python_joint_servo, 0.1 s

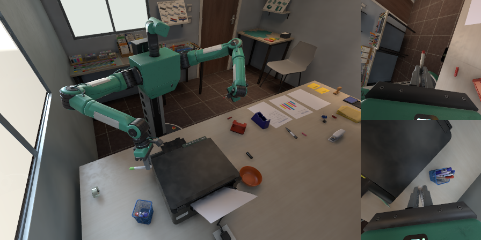R joints 120 58 -124 94 -89 68 170, 662 -432 233, 29 -8 -95, 65 -71 26, 12. L joints 116 40 -134 96 -63 112 -56, 483 366 213, -64 42 -65, 71 0 -70, 8. Torso joints 579. Base. Camera 1121 -571 927, -60 44 -67, 61 80 -2
right.servo_j([2.087, 1.020, -2.170, 1.646, -1.554, 1.191, 2.969])
right.gripper.move(0.012)
left.servo_j([2.018, 0.706, -2.331, 1.684, -1.096, 1.949, -0.982])
left.gripper.move(0.008)
torso.move(0.579)
base.move(0.000, 0.000, 0.000)

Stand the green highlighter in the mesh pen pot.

right.servo_j([2.058, 1.056, -2.160, 1.525, -1.552, 1.128, 2.942])
right.gripper.move(0.000)
left.servo_j([2.016, 0.706, -2.332, 1.683, -1.097, 1.948, -0.982])
